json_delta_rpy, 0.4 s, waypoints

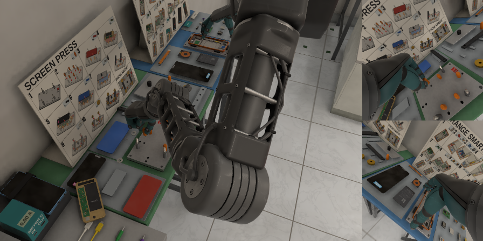R 158 -339 91, 0 0 -100, 100 0 0, 96, tips 15 -12 123, 21 106 124, 4 106 125, -13 107 122. L 310 178 76, -1 0 -100, -94 35 1, 0, tips 15 -37 124, 16 -60 126, 6 -43 68, -10 -41 60. Base. Camera 83 781 801, 13 -67 -73, -98 -21 2

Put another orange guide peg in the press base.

{"right": {"position": {"x": -0.2, "y": -0.4, "z": 0.0}, "thumb": {"thumb_x": -0.1, "thumb_y": 0.1, "thumb_z": 0.0}, "index": {"index_x": 0.0, "index_y": -0.1, "index_z": 0.0}, "ring": {"ring_x": 0.0, "ring_y": -0.1, "ring_z": 0.0}}, "left": {"position": {"x": 1.8, "y": 3.2, "z": -25.3}, "thumb": {"thumb_x": -0.3, "thumb_y": -4.4, "thumb_z": -1.7}, "index": {"index_x": 0.5, "index_y": 4.9, "index_z": -1.3}, "middle": {"middle_x": 0.0, "middle_y": 0.0, "middle_z": -0.1}, "ring": {"ring_x": 0.0, "ring_y": 0.0, "ring_z": 0.4}}, "base": {"forward": 0.0, "left": -0.2, "turn_left": 0.0}}
